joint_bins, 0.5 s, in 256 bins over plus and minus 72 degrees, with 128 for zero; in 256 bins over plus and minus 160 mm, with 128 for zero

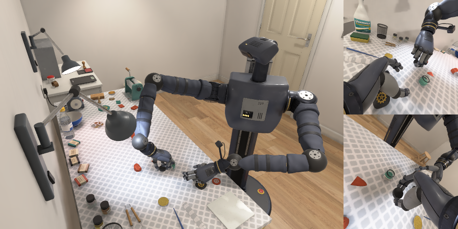R joints -54 122 18 86 -30 74 49, 416 -403 66, 1 0 -100, -55 84 0, 29, tips 15 23 124, 24 68 125, 7 67 125, -10 40 60, -21 40 54. L joints 73 5 -102 92 -144 20 -73, 408 -264 72, -40 -70 -59, -86 50 0, 60, tips 15 -9 124, 24 -84 126, 7 -84 125, -10 -40 66, -21 -39 60. Torso joints 596. Camera 1207 -129 883, -82 -24 -52, -27 96 0

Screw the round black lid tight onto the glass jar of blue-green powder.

136 131 127 138 116 139 115 37 128 128 128 128 128 128 128 128 128 128 129 125 128 129 127 127 128 128 128 127 129 128 160 128 128 128 128 128 128 128 128 128 128 128 128 128 128 128 128
